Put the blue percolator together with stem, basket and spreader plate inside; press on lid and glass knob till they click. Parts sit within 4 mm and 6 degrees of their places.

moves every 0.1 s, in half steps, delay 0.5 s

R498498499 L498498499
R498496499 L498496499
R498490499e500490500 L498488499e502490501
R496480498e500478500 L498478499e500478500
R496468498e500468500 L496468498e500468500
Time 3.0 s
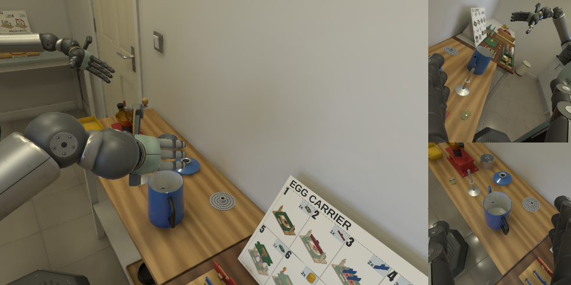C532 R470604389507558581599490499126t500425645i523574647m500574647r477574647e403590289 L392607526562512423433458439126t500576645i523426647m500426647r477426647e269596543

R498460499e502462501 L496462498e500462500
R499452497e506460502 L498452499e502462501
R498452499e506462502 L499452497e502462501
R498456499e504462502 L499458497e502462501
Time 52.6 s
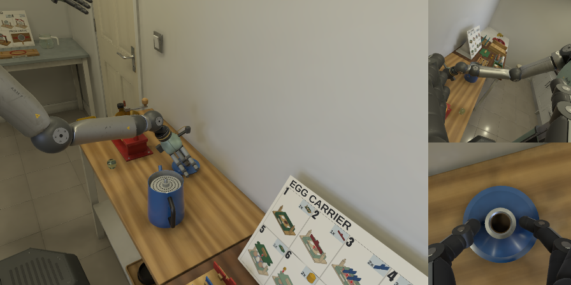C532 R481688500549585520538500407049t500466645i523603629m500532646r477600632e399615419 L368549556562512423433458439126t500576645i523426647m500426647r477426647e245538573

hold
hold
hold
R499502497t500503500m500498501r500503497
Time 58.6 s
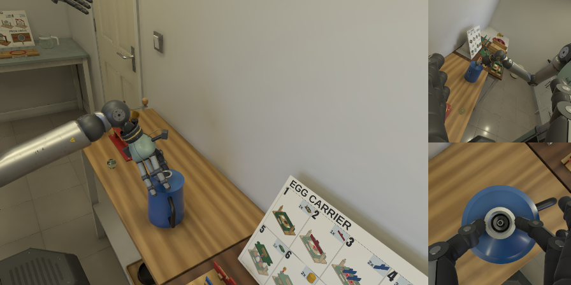C532 R470653431554584498498499400033t500474644i523577645m500525646r477582644e374619372 L368549556562512423433458439126t500576645i523426647m500426647r477426647e246538573

Rm500501500r500501500
Rt500499500
Rm500500499
Rt500497500i500505498m500503500r500503498
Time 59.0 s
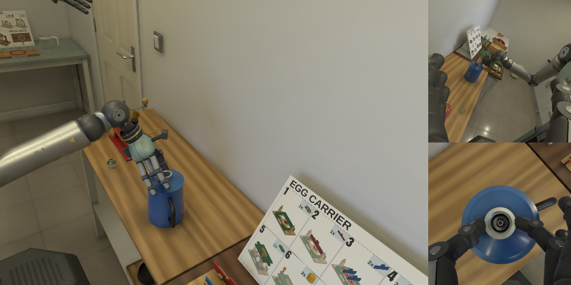C532 R470653431554584498498499400033t500474644i523577645m500525646r477581644e374619372 L368549556562512423433458439126t500576645i523426647m500426647r477426647e246538573

Rt500492500i500511495m500507500r500509494
Rt500490500i500514493m500508500r500514490
R499500497t500494501i500516490m500505500r500515490
Ri500514490r500511492
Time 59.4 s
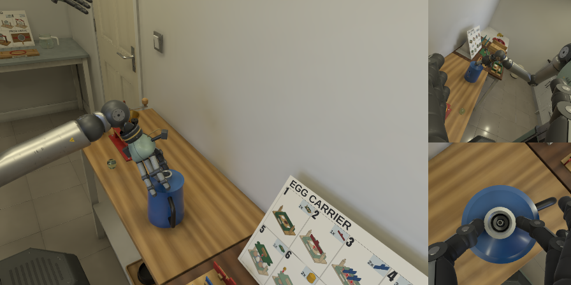C532 R470653431554584498498499400038t500472644i523577645m500527647r477582644e374619372 L368549556562512423433458439126t500576645i523426647m500426647r477426647e246538573

Ri500511492r500508494
R499500497i500507495
Ri500504497r500504496
R495490502500498500500t500497500m500504500r500503497
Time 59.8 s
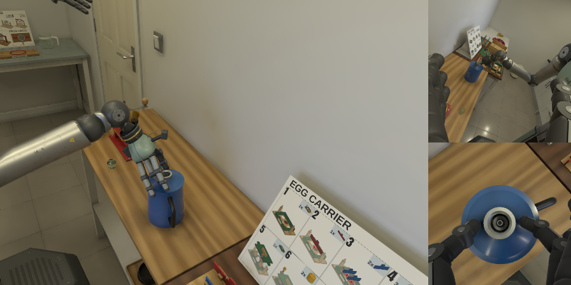C532 R470653431554584498498499400052t500464644i523590638m500534647r477594636e374619372 L368549556562512423433458439126t500576645i523426647m500426647r477426647e246538573

R488470508500494500500t500495500m500505500
R472460525499486502500m500505500r500504497
R448464548499476502500
R432478565499466502500r500503497
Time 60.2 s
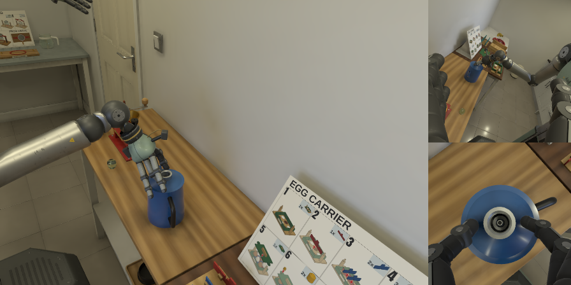C532 R470653431554584498498499400053t500464645i523602630m500534647r477601631e374619372 L368549556562512423433458439126t500576645i523426647m500426647r477426647e246538573

R425490571498462504500r500501499e467512521
R424500573498462504500e468512526
R426508573498462504500e469510522
R426516573498462504500e471510523
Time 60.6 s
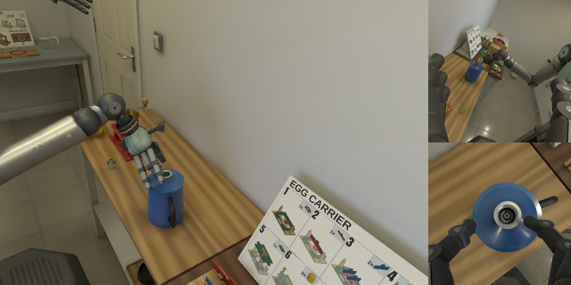C532 R464647437553585503509498400061t500460645i523603629m500539647r477602630e372620373 L368549556562512423433458439126t500576645i523426647m500426647r477426647e246538573

R427520572498462504500
R426524569500462504500
R425530571500462504500
R424536573498462504500
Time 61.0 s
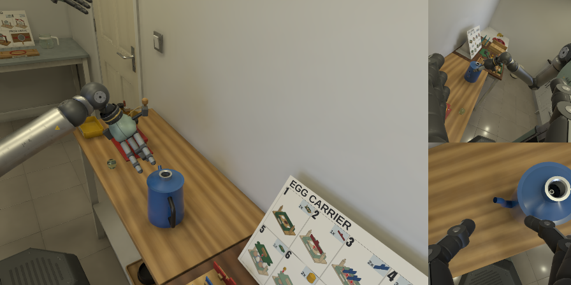C532 R448646454548586516536497407062t500459645i523602629m500539647r477603629e366622377 L368549556562512423433458439126t500576645i523426647m500426647r477426647e246538573

R430540569499464502500
R430548569500464504500
R434556566500466504500
R441564558501470503500e510504517
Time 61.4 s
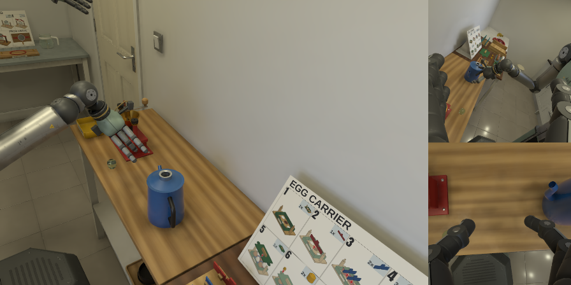C532 R432652470539587528561498421062t500459645i523602629m500539647r477603629e361623381 L368549556562512423433458439126t500576645i523426647m500426647r477426647e246538573

R453570545499476502500
R466568529499482502500
R483556515501490503500
R495536502502496501500
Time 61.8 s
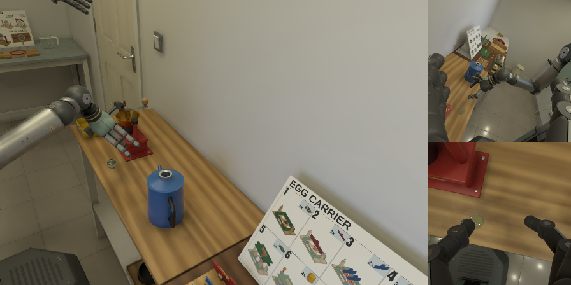C532 R417662486529588537580499440062t500459645i523602629m500539647r477603629e360624385 L368549556562512423433458439126t500576645i523426647m500426647r477426647e246538573

hold
R499502497
R499498497
hold
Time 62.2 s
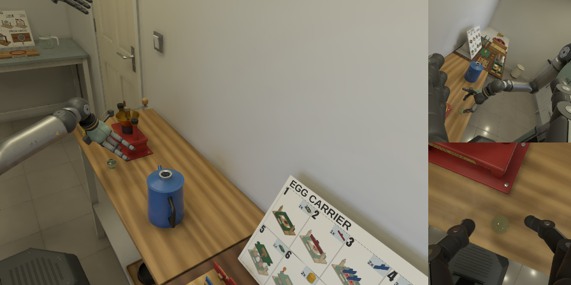C532 R409676494522589540587500451062t500459645i523602629m500539647r477603629e364624386 L368549556562512423433458439126t500576645i523426647m500426647r477426647e246538573

R500504494t500503500m500497500
R498512488t500505500m500495500
R497522486
R498530488t500505500m500495500
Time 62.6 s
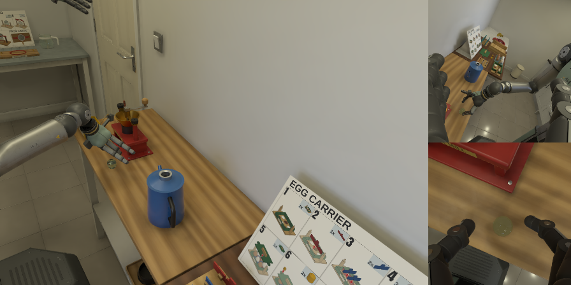C532 R409678494522589541588500452062t500459645i523602629m500539647r477603629e364624386 L368549556562512423433458439126t500576645i523426647m500426647r477426647e246538573

R499536491t500505500m500495500e510498496
R500534494t500502500m500499500
R502528494t500507499i500499501m500489498r500498502
R500518496t500502500i500500499m500499500r500499500
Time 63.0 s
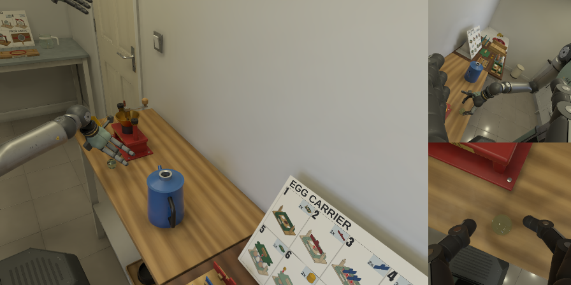C532 R408681493522589540588500452056t500462645i523602629m500536647r477603629e364624384 L368549556562512423433458439126t500576645i523426647m500426647r477426647e246538573

R499508497t500506499i500499500m500492499r500499501
Rt500501500i500501499m500502501r500501499
Ri500504496r500501499
Rt500499500i500504496
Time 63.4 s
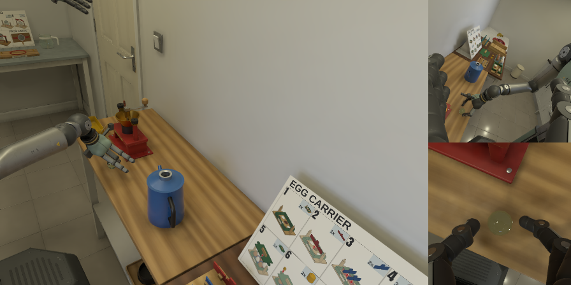C532 R408688491522589540588500452048t500466645i523602629m500531646r477603629e366624384 L368549556562512423433458439126t500576645i523426647m500426647r477426647e246538573

Ri500504496
R501500498t500503500i500503498m500496500
R501502498t500505500m500495500
Rm500495500
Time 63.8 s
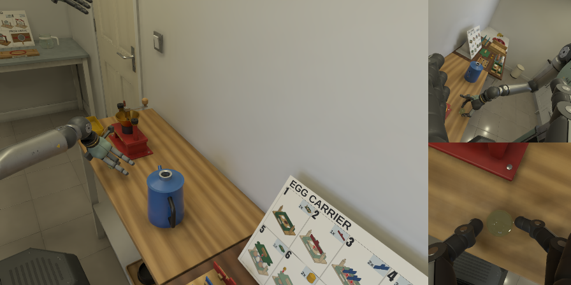C532 R408689491522589541588500452041t500470645i523600632m500528646r477603629e366624384 L368549556562512423433458439126t500576645i523426647m500426647r477426647e246538573

R499500497t500505500m500495500
Rt500505500m500495500
Rt500504499m500492498r500500501
Rt500514495i500495504m500478491r500496503
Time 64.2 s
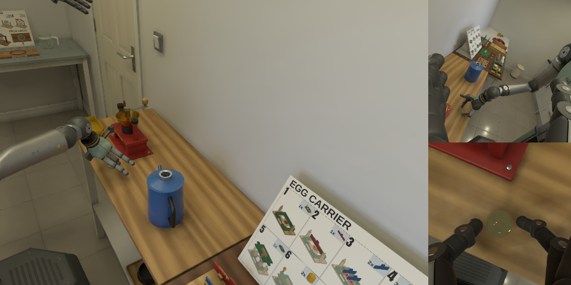C532 R408690492522589540588500452038t500471645i523601630m500527647r477602629e366624384 L368549556562512423433458439126t500576645i523426647m500426647r477426647e246538573

Rt500523491i500494505m500465483r500494505
Rt500525489i500494505m500462480r500491507
R502490496t500526490i500494505m500462481r500494505
R502472494500502500500i500494505r500496503
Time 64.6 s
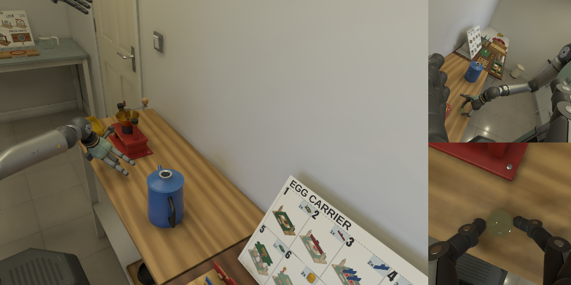C532 R408690492522589541588500452032t500474645i523602629m500524647r477603629e366624384 L368549556562512423433458439126t500576645i523426647m500426647r477426647e246538573

R507452488500506500500t500525490i500493505
R517432481500510500500i500493504r500499501
R530422469500516500500i500494504e485498494
R542418457500522500500i500493504r500499501e480500496
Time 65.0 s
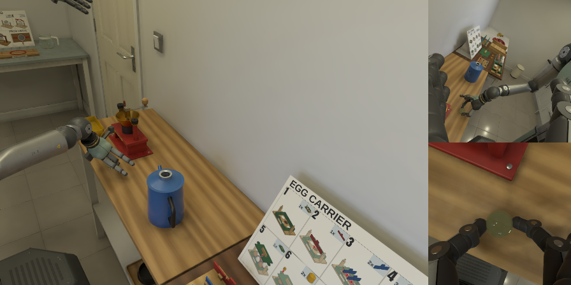C532 R409689491522589541588500452029t500476644i523596634m500522646r477591638e366624384 L368549556562512423433458439126t500576645i523426647m500426647r477426647e246538573

R552424448500526500500i500493504e474502500
R558430444502528501500i500496502e473502508
R561434441500530500500i500497502e478502512
R562440439500532500500i500497501e484504517
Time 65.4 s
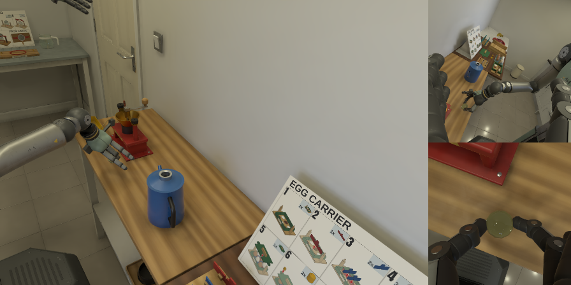C532 R412676487525589538584500445029t500476644i523588640m500523646r477589640e363623382 L368549556562512423433458439126t500576645i523426647m500426647r477426647e246538573

R564444435500534500500
R569446433501536498500
R571450432501536498500i500498501
R571456432500536500500
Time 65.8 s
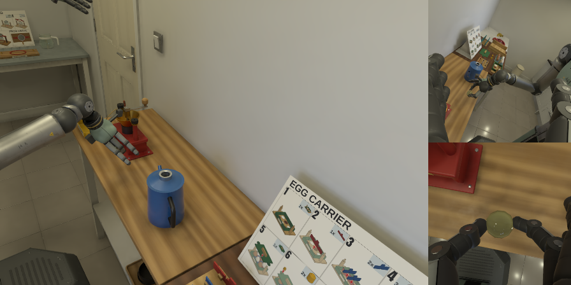C532 R425661475532589533571500429029t500476644i523583643m500523646r477589640e356624383 L368549556562512423433458439126t500576645i523426647m500426647r477426647e246538573

R572458430500536500500
R570462430500536500500
R570466430498536499500
R573472428499536497500
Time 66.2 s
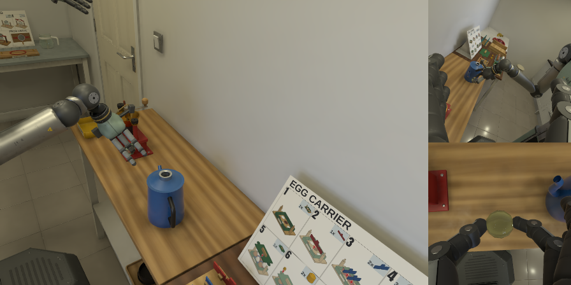C532 R439650461540589523550500414029t500476644i523579644m500523646r477589640e355625388 L368549556562512423433458439126t500576645i523426647m500426647r477426647e246538573

R570482430501536498500
R564494435500532500500
R551506450500526500500
R534518464500518500500
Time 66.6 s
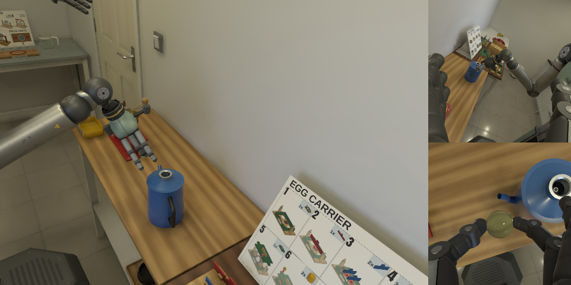C532 R454642447544589512525500403029t500476644i523578645m500523646r477589640e362625391 L368549556562512423433458439126t500576645i523426647m500426647r477426647e246538573

R517518481
R504510491499502497500
hold
R498498499500500500500
